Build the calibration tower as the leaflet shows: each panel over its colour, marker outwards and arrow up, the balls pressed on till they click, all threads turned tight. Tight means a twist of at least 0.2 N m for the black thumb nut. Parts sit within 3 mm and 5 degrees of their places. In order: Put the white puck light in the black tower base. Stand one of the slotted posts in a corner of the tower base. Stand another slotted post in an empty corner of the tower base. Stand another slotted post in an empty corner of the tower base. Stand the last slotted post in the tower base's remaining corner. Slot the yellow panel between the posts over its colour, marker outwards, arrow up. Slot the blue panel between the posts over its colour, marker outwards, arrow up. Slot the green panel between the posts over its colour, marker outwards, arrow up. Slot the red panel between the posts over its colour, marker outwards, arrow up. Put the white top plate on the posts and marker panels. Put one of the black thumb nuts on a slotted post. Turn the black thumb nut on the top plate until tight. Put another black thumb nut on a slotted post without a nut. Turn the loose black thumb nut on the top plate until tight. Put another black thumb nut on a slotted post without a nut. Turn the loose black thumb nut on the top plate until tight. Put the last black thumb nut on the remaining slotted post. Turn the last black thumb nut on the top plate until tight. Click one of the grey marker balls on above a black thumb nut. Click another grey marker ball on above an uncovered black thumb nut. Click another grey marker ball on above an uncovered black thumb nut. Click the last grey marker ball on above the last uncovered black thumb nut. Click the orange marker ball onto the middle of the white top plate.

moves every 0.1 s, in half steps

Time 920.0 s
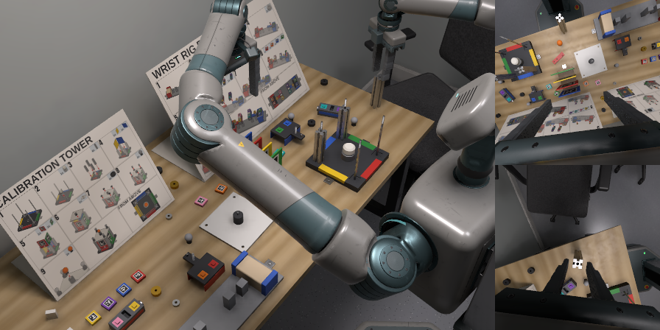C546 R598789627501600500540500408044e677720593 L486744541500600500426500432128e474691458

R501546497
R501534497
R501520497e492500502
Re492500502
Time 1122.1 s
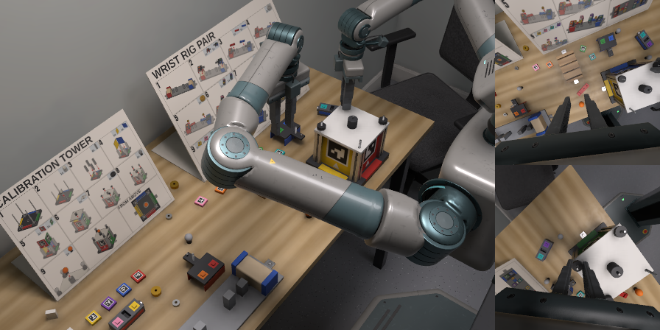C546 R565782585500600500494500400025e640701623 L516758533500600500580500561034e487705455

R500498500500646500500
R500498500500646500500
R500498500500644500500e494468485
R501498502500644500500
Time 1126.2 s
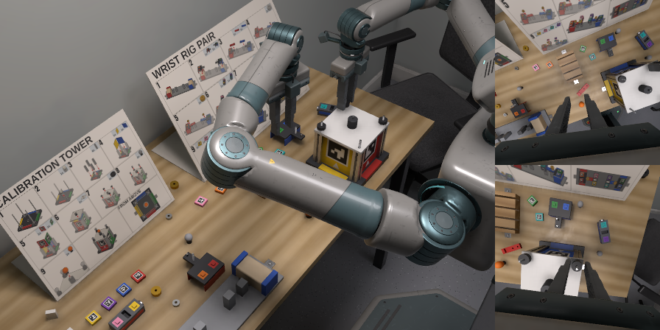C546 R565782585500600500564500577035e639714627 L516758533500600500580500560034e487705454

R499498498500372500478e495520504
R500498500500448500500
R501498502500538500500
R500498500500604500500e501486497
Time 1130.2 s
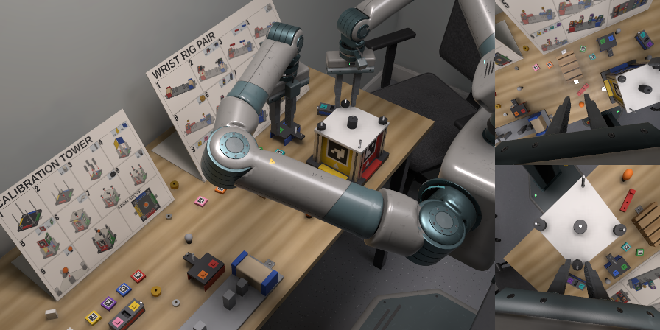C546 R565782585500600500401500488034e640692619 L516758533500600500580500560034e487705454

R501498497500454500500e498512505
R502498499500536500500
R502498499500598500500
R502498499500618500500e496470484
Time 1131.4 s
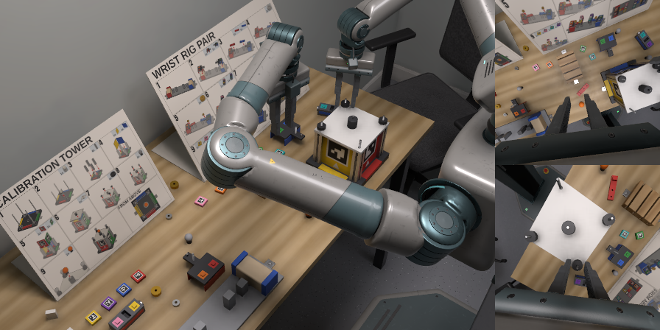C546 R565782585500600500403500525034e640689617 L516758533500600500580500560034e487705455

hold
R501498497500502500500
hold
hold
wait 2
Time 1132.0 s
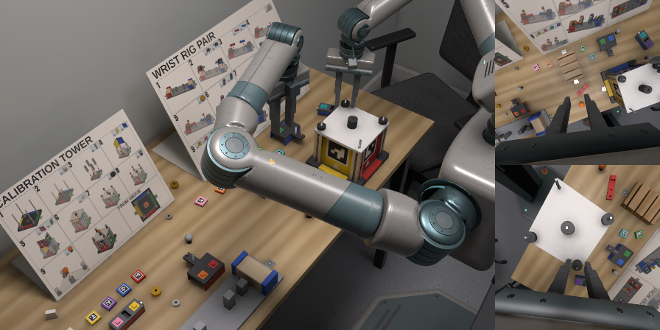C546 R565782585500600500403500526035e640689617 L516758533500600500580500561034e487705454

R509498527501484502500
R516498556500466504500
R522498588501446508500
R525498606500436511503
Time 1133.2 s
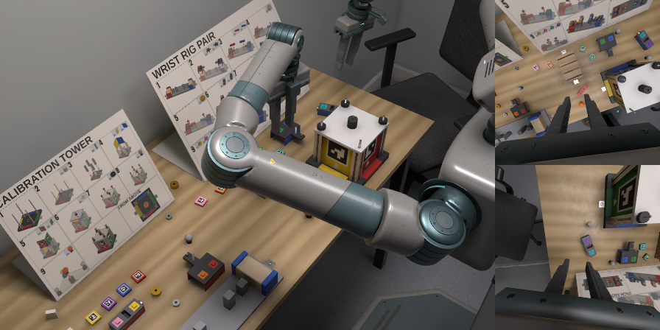C546 R569781634485599497428487432041e664709628 L516758533500600500580500561034e487705454

R448498611514426514500e449526507
R434496604514428514500e431522504
R420498595517428515500e410522502
R408500587517428515500
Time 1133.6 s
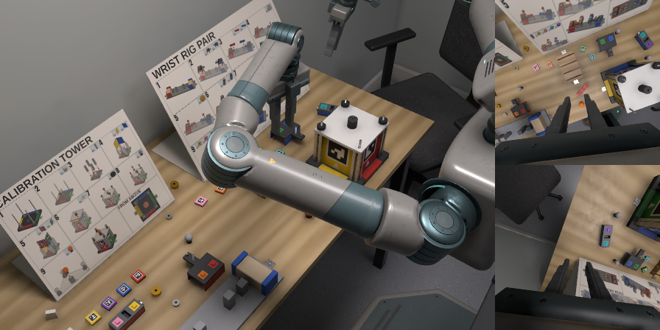C546 R561781651480598495459487410041e655713629 L516758533499600500580500560034e487705454

R400508579519428516500
R398518573519430516500
R405542568519442514500
R412564561515456511500
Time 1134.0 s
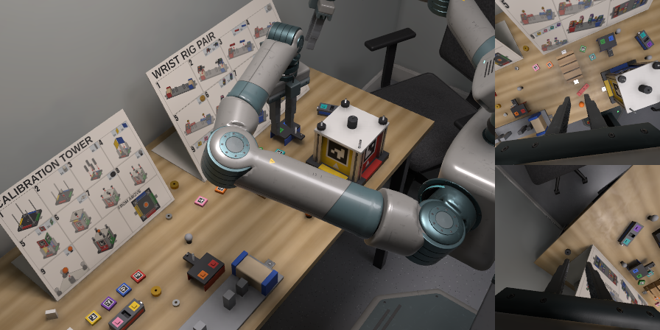C546 R543785667473596494504495400041e636720627 L516758533499600500580500560034e487705454

R435586543511474506500e393564476
R458594525
R480582510
R492564501
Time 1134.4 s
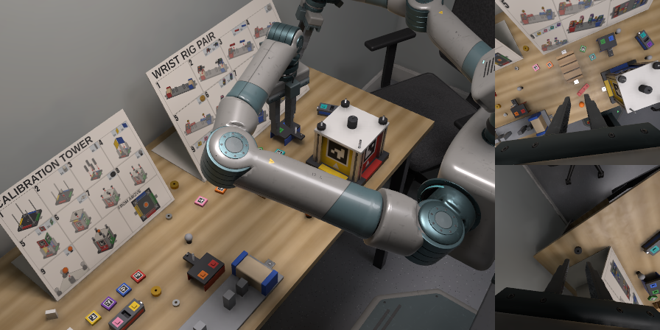C546 R535800673471596495515499401041e623730625 L516758533500600500580500560034e487705454

R497542497
R499526496
R499516496
hold
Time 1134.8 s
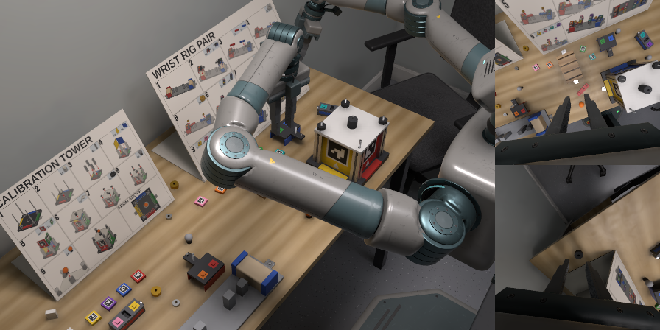C546 R534806673471596495515500401041e622734625 L516758533500600500580500560034e487705454

R501502497
hold
hold
hold
R500498496
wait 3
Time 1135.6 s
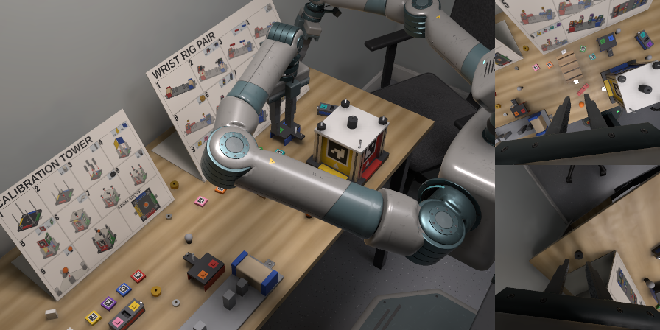C546 R534807673471596496515500401041e622734625 L516758533500600500580500561034e487705454

hold
R502496495
hold
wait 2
R502514495
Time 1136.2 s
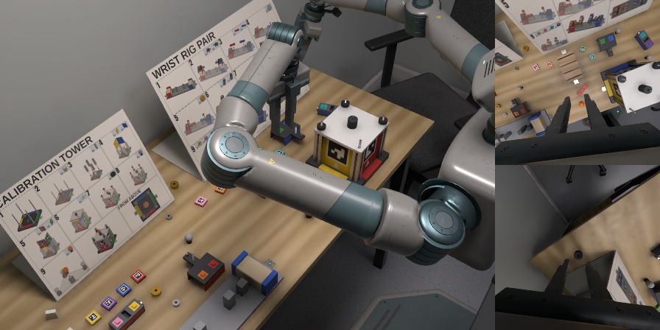C546 R534807673471596496515500401041e623734625 L516758533500600500580500560034e487705454

R502530495
R502546495
R502548495
R501540497
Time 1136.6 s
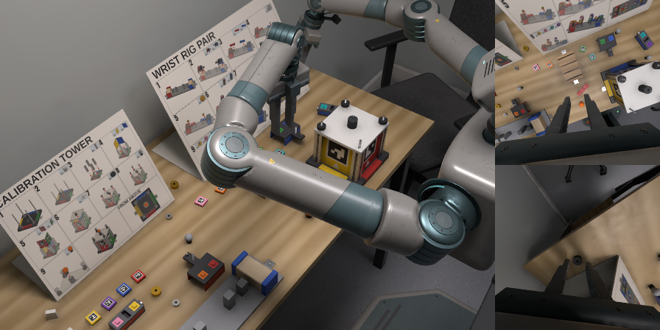C546 R534814672471596495515500401041e623738625 L516758533500600500580500561034e487705454

R501528497
R501516497
hold
R503502497
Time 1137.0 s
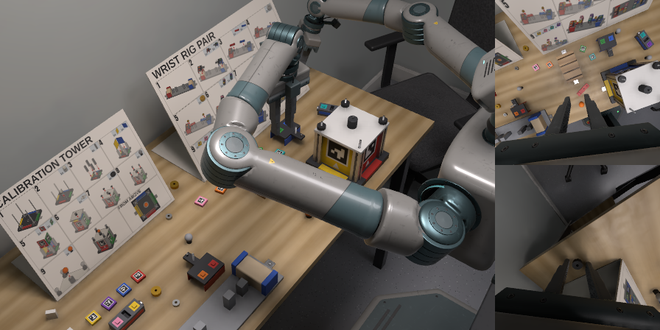C546 R534817673471596496515500401041e622740625 L516758533500600500580500560034e487705454

hold
hold
hold
R500496496500500500460
hold
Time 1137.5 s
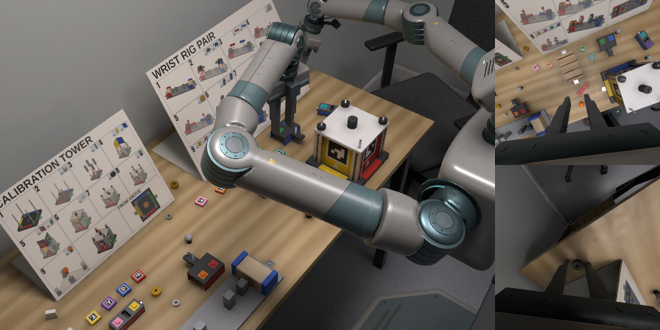C546 R534818673471596496515500401026e622740625 L516758533500600500580500561034e487705454

hold
hold
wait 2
R501468497e488484496 L488498481500496500500e499506503
R501438497e492466497 L475498465500492500500e490508465
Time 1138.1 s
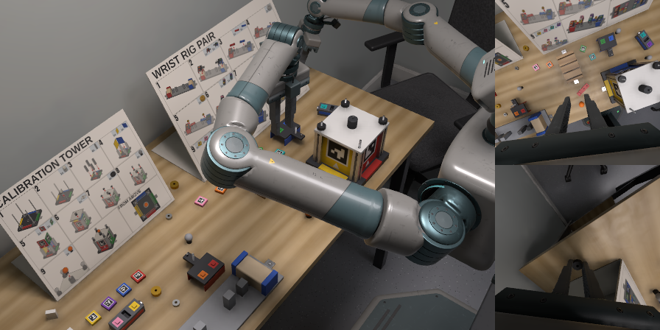C546 R534817672471596495515500401023e622740625 L516758533500600500580500561034e487705454

R501398497e494448496 L460498443500488500500e485512441
R504374494e493440494 L449498428502484499500e485512424
R508358488e502432495 L446498425500484500500e486514422
R520360481502494499500e516430498 L451498431500484500500e488514432
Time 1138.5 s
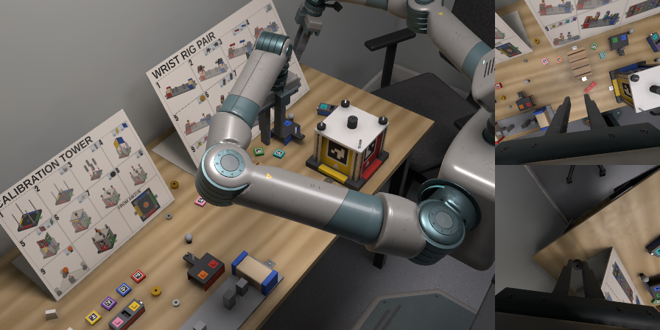C546 R534798672471595496515500401023e624729625 L508758522500600501574500567034e484706442

R540382467507476495500e541434505 L467498455e493510455
R564408451512454491500e562442510 L484498476
R579442434513438490500e581460515
R586468420514432488500e588472514
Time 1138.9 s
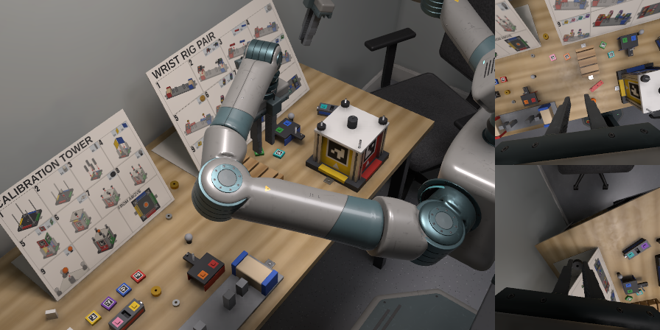C546 R541782667474596496531504405023e635718627 L504758517500600501571500570034e483708436

R578482404514428488500e575476511
R567486393514428486500
R553484384512426487500
R542482380509426486500
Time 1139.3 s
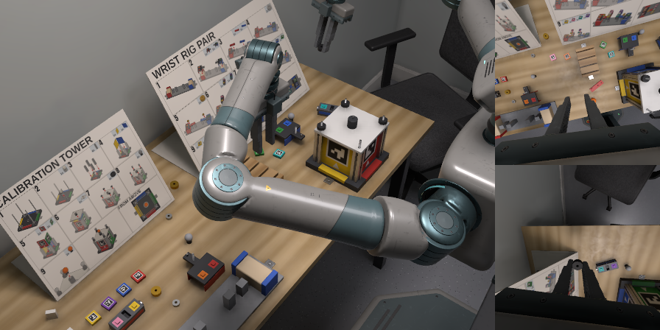C546 R554778649483599496570509429023e648714628 L504758517500600500571500570034e483708436

R535480378507426486500
R531478378506426487500e498478494
R528478377504426488500e491476493
R525476376503426486500
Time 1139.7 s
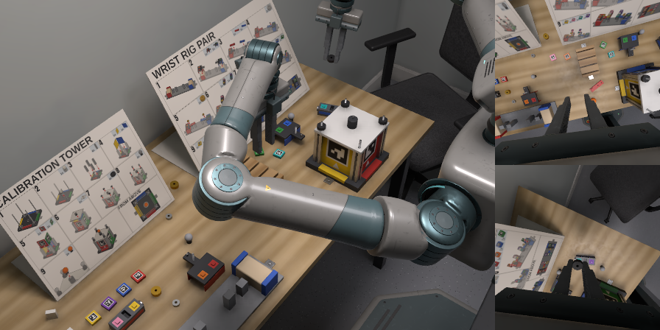C546 R560775629492600496594506465023e650710628 L504758517500600500571500570034e483707436

R521476375501426487500
R519476376499426487500
R517476377497424488500e458480487
R517476377497424486500e451480485
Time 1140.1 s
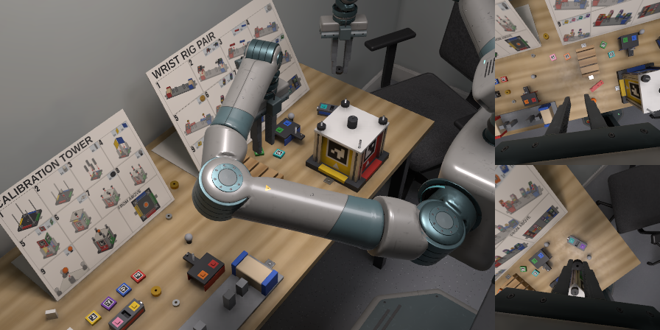C546 R563771609501600496600499508023e646707626 L504758517500600500571500570034e483708436

R517474375495426487500e442474480
R515474376493426488500
R515474376491428488500
R515476376490428487500
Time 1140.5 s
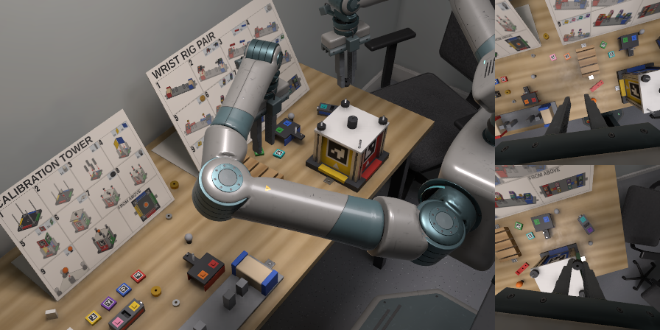C546 R566767588510599496587493549023e637702623 L504758517500600500571500570034e483708436

R515476377488428487500
R515476377486428486500e423486469
R515476377484428487500e421486465
R515476377484428487500
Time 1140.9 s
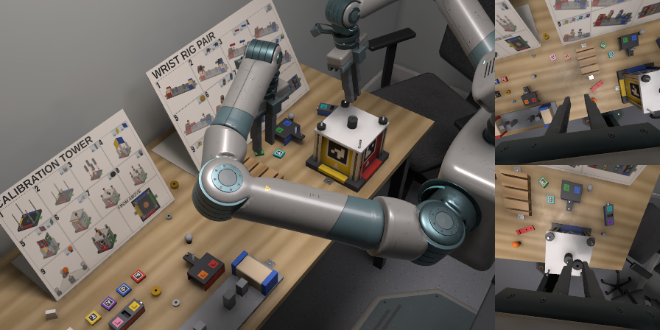C546 R568763568520598496558492581023e625699618 L504758517500600500571500570034e483708436

R515482377482428488500
R514492380482432488500
R512512392484448491500e420514461
R511534409489468494500
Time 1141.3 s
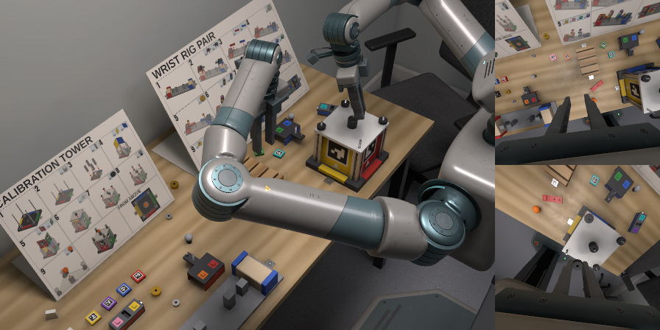C546 R570762547528596496522497598023e610700611 L504758517500600500571500570034e483707436

R508546441
R507546469
R505538491
R504526499
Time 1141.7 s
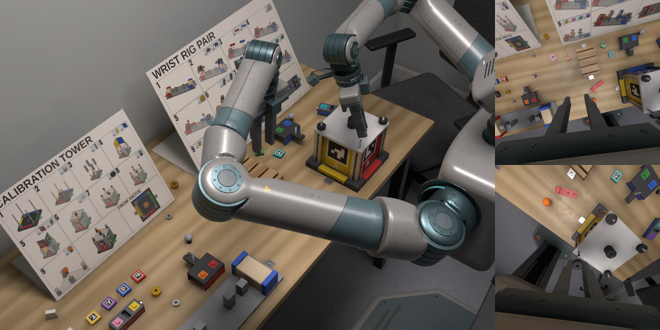C546 R570768540530595496515500599023e604703609 L504758517500600500571500570034e483707436

R503516501
R502508499
R502504499
hold
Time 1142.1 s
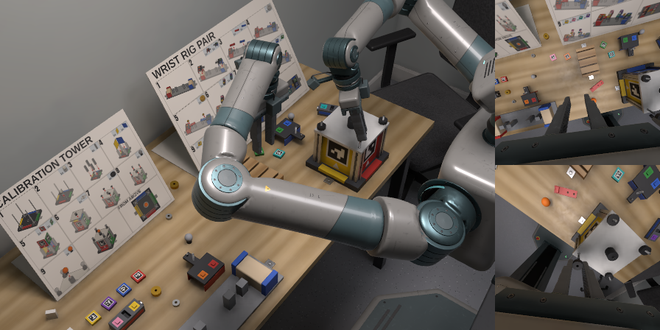C546 R571772540530595495516500599023e604705609 L504758517500600500571500570034e483707436

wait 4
R503500501
R503500503 L505498502
hold
hold
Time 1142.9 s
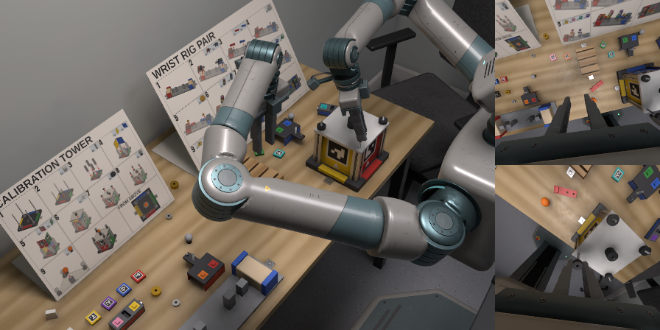C546 R571772540530595495516500599023e604705609 L504758517500600500571500570034e483707436

hold
hold
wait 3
R502504499
R500510500501500502500
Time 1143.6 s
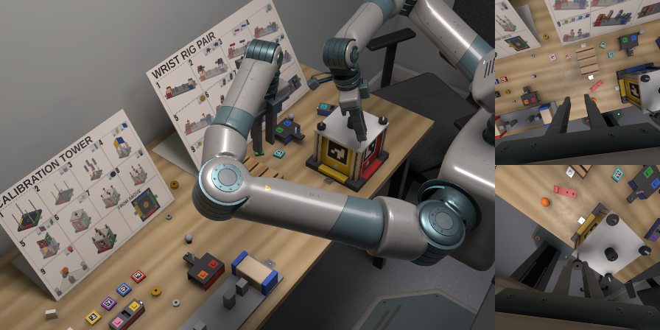C546 R571772540530595495516500599023e604705609 L504758517500600500571500570034e483707437

R500514500
R502516499
R502516499
R502514499e499508503
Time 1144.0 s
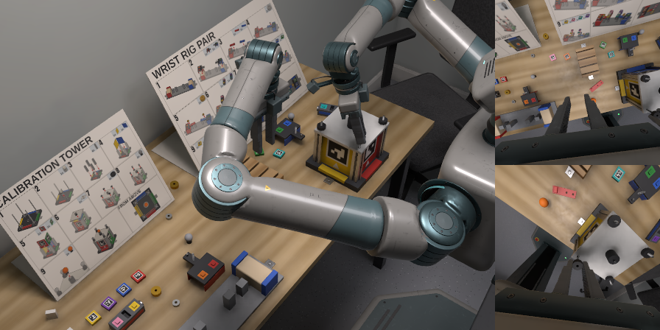C546 R570775540529596496516500599023e604707610 L504758517500600500571500570034e483707437

Re501504502
hold
hold
R503500501
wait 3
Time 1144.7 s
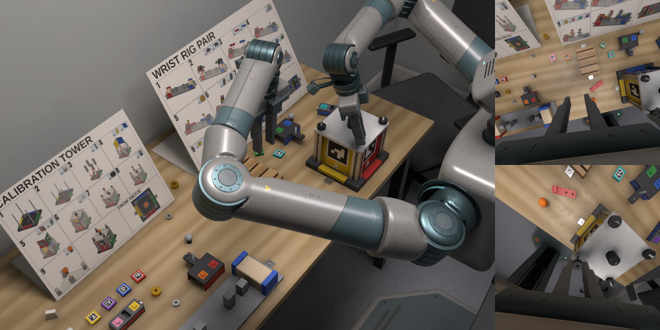C546 R570776541529596496516500599023e604707610 L504758517500600500571500570034e484708437

R504506499
R504514499
R502522499
R502522499
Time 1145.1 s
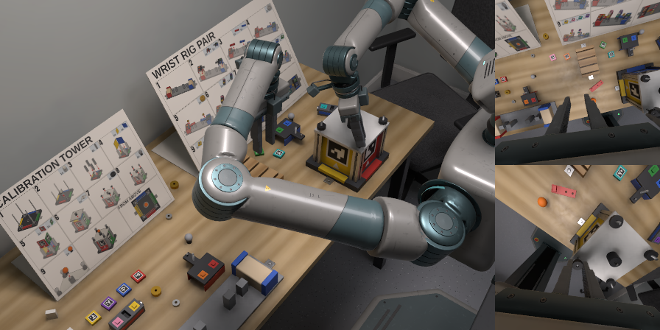C546 R571778541529596496516500599023e603709610 L504758517500600500571500570034e484708437

R502516499
hold
hold
hold
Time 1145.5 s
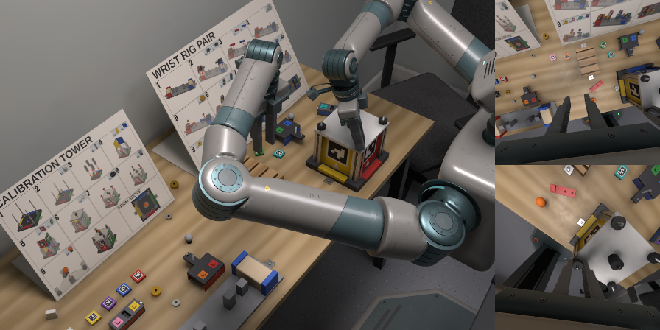C546 R570780541529596496516500599023e603710610 L504758517500600500571500570034e484708437

R502498499498500501511
hold
hold
hold
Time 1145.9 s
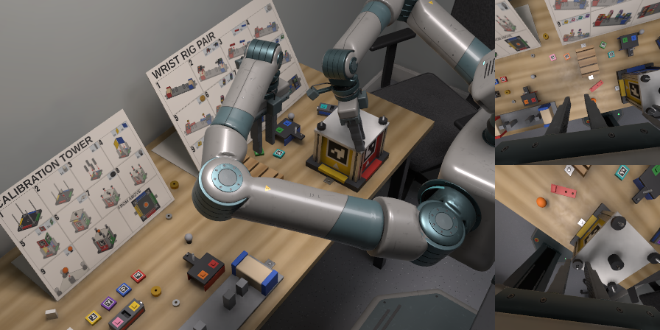C546 R570780540529596495516500599034e603710610 L504758517500600500571500570034e484708437

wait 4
R503492501500490504506
R503486501499480509500
R503486501497464514500e507492501
R503492501497452519500
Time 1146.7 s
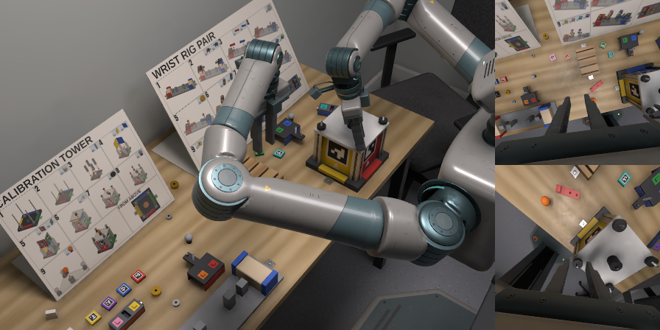C546 R570779541525597497506501600040e604710611 L504758517500600500571500570034e484708437

R500496500496444523500
R500498500495440526500
R500498500495438526500
R502498499495440526500
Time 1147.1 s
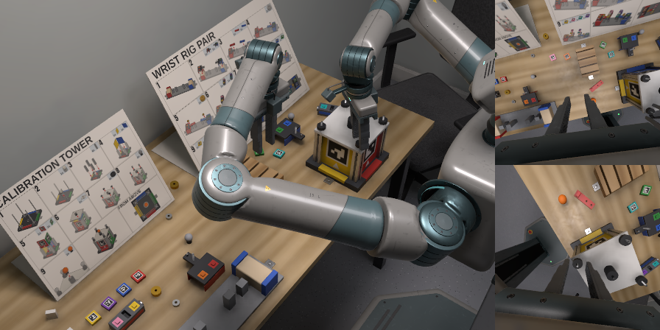C546 R570779541512599501472502596040e606711612 L504758517500600500571500570034e484708437

R501500497496446521500e522518522
R501506497496456517500
R501514497496472512500
R502522499
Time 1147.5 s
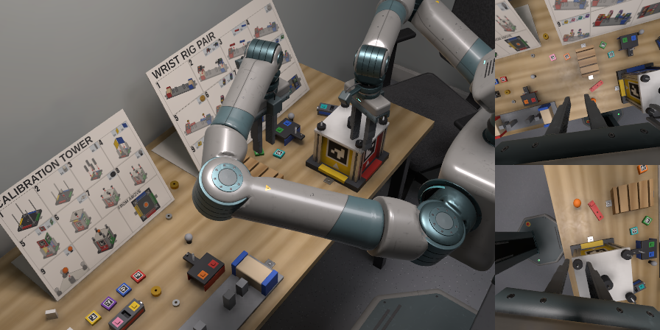C546 R570780540501600500447500585040e609714615 L504758517500600500571500570034e483707437

R502518499499496503500
hold
hold
hold
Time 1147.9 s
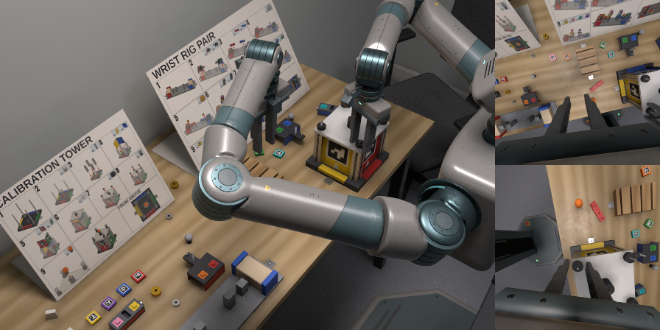C546 R570782540500600500445500583040e609716616 L504758517500600500571500570034e483707437

hold
R503498501500500500473
hold
hold
hold
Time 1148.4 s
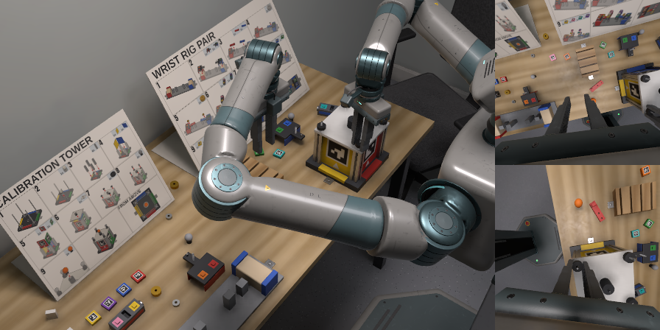C546 R570782541500600500445500584024e609716616 L504758517500600500571500570034e483707437

hold
hold
R502498499500546500500
R502498499500592500500e505478496
R502498499500628500500
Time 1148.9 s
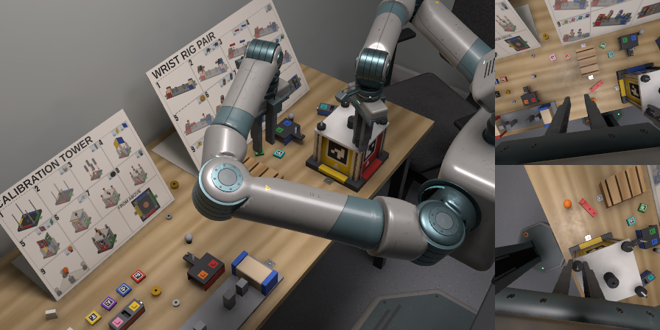C546 R570782541500600500473500596023e609714615 L504758517500600500571500570034e483707437

R502498499500638500500e510460494
R502498499500642500500
R502498499500644500500
R502498499500644500500e510462492
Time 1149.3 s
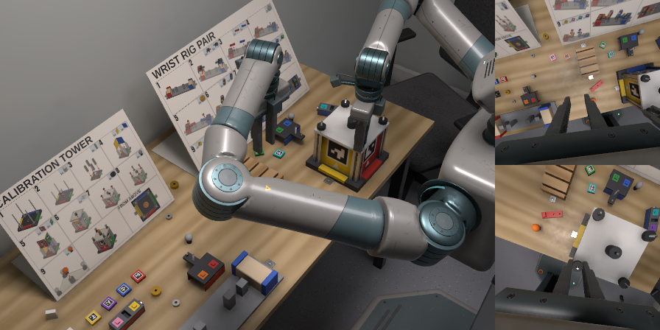C546 R570782541500600500553500585023e611708614 L504758517500600500571500570034e483708437

R502498499500644500500
R502498499500642500500
R502498499500642500500e508460488
R504498499500644500500
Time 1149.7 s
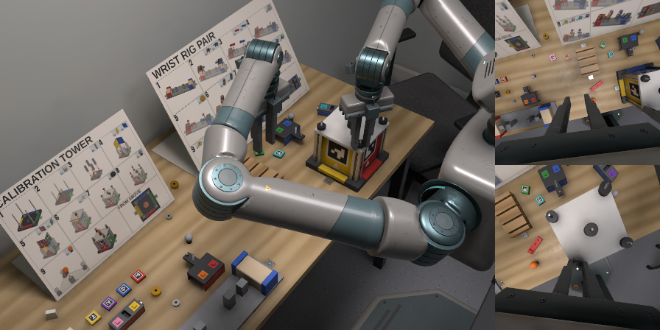C546 R570782541500600500598500518023e612701612 L504758517500600500571500570034e484708437

R504498499500644500500
R504498499500644500500e509458484
R504498499500642500500
R504498499500644500500
